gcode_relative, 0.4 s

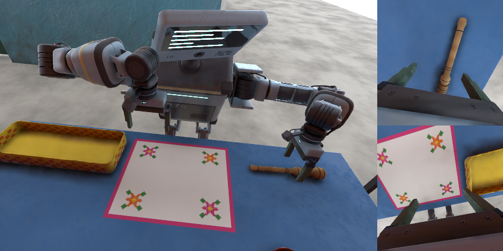R 419 -105 188, 0 0 -100, 0 -100 0, 110. L 418 405 75, 11 -4 -99, -99 -1 -11, 110. Base. Camera 887 40 608, -76 -3 -65, -9 99 6

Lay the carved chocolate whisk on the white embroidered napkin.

T2 G91 G1 X-15.1 Y6.0 Z-1.6 A1.5 B4.6 C0.1 S110.0
